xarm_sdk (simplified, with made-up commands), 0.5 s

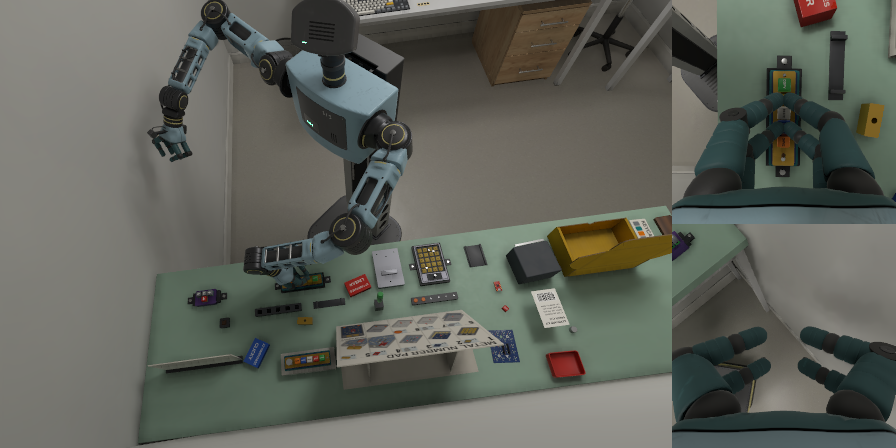R 482 -421 1041, 57 9 -82, 16 -99 1, 28, tips 19 -22 109, 19 22 109, -19 22 109, -19 -22 109. L 457 183 885, -37 31 -88, 64 77 0, 0, tips 19 6 132, 19 -7 132, -19 -7 131, -19 7 131. Base. Camera 617 592 2055, -29 -35 -89, -68 73 -6
right.set_servo_cartesian([482.4, -420.7, 1040.9, 179.5, -34.9, 9.6])
right.set_gripper_position(213)
right.move_thumb(18.6, -22.2, 109.1)
right.move_index(18.6, 22.0, 108.8)
right.move_middle(-18.6, 21.8, 108.9)
right.move_ring(-18.6, -21.7, 109.2)
left.set_servo_cartesian([456.6, 183.1, 885.3, -180.0, -28.9, 140.3])
left.set_gripper_position(0)
left.move_thumb(18.6, 6.0, 132.1)
left.move_index(18.6, -7.4, 132.2)
left.move_middle(-18.6, -7.2, 131.5)
left.move_ring(-18.6, 7.3, 131.3)
base.move(0.0, 0.0, 0.0)

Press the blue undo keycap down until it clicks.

right.set_servo_cartesian([482.2, -420.8, 1041.0, 179.5, -35.0, 9.6])
right.set_gripper_position(214)
right.move_thumb(18.6, -22.4, 108.8)
right.move_index(18.6, 22.5, 108.6)
right.move_middle(-18.6, 21.7, 109.0)
right.move_ring(-18.6, -21.8, 109.3)
left.set_servo_cartesian([455.2, 184.3, 873.5, -180.0, -28.9, 140.3])
left.move_thumb(18.6, -0.4, 129.9)
left.move_index(18.6, 0.8, 129.1)
left.move_middle(-18.6, -2.3, 129.3)
left.move_ring(-18.6, 2.4, 129.1)
base.move(0.1, 0.0, 0.0)
